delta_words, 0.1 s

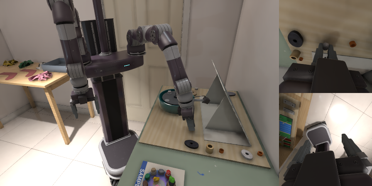R -286 432 636, 0 100 0, -96 0 -29, 94. L 227 526 606, 24 97 -9, 32 0 95, 18. Base. Camera 1367, -3 47 88, 100 6 0

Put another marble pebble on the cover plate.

R right 0 tipaway 0 L right 1 up 28 away 27 ccw 7 close 16 B500500500
